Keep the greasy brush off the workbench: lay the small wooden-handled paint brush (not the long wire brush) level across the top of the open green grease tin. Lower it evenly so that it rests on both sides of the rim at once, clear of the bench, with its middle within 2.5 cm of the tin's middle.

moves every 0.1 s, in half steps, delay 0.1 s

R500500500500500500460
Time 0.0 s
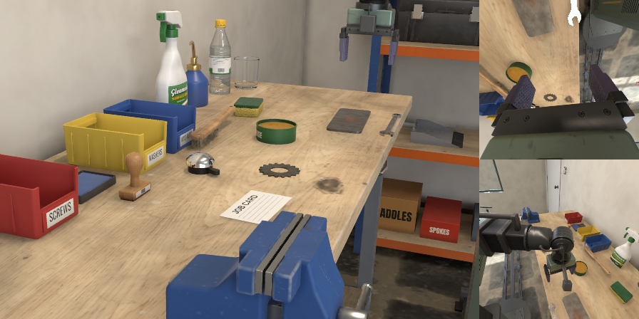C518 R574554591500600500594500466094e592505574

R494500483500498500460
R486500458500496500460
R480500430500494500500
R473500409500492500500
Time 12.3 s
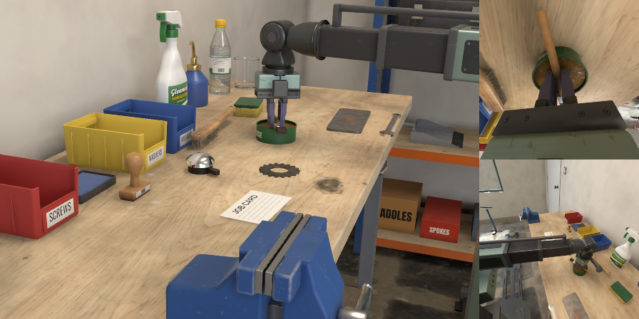C518 R524589588500600498599500510011e546541576

R498500500500498500524
hold
R500500500
hold
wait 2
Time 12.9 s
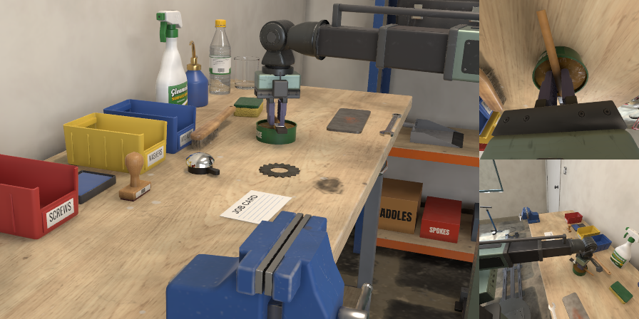C518 R524589588500600498599500511011e546540576

hold
hold
hold
hold
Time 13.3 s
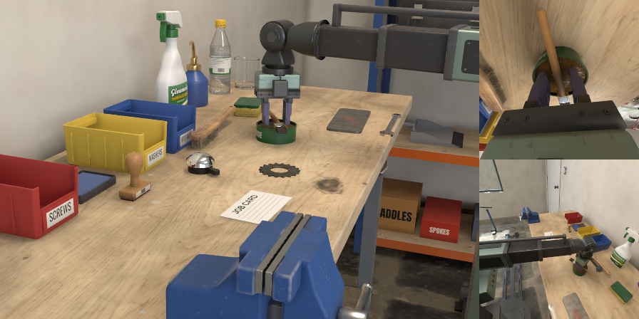C518 R524589588500600498599500511035e546540576

hold
R500490500e500490502
R500476500e500476502
R500460500e500464502
R500448500e500458502
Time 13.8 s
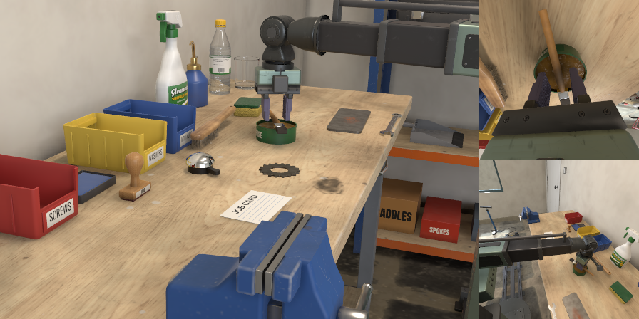C518 R524586588500600498599500511035e546538576

R500442500e500456502
R500444500e500458502
R500444500e500458502
R500444500e500458502
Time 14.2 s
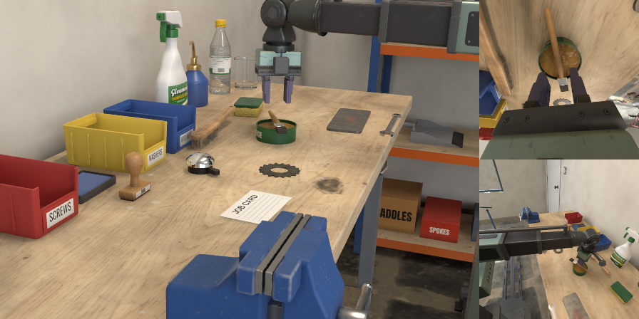C518 R524574588500600498599500511035e546526576

R500444500e500458502
R500450500e500458500
R500462500e500462500
R500480500e500480500
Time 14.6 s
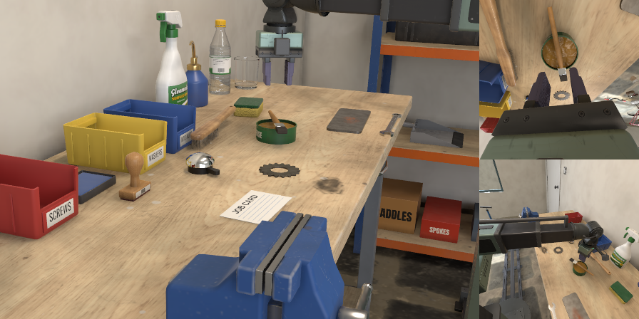C518 R524566588500600498599500511035e546518576

hold
hold
hold
hold
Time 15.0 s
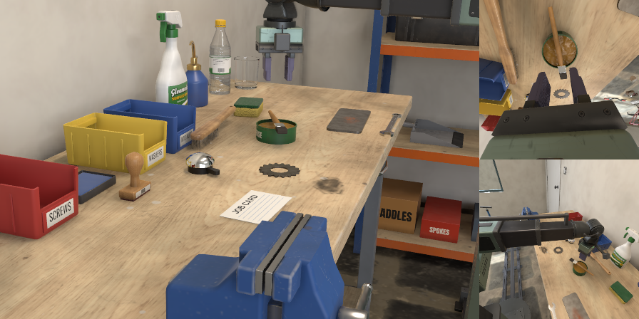C518 R524564588500600498599500511035e546515576

hold
hold
hold
hold
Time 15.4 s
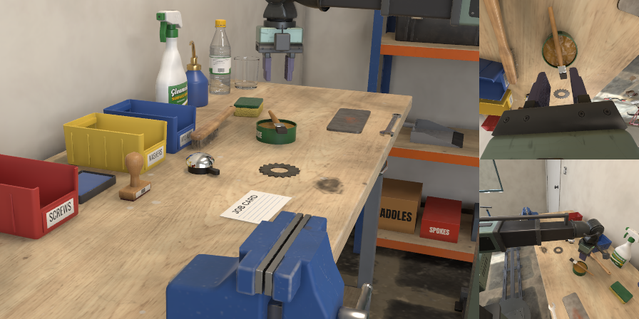C518 R524564588500600498599500511035e546515576

hold
hold
hold
hold
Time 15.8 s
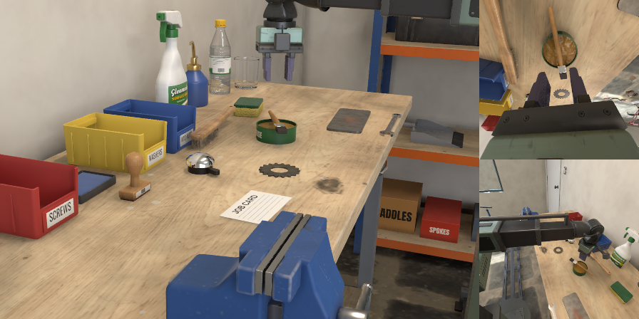C518 R524564588500600498599500511035e546515576

done
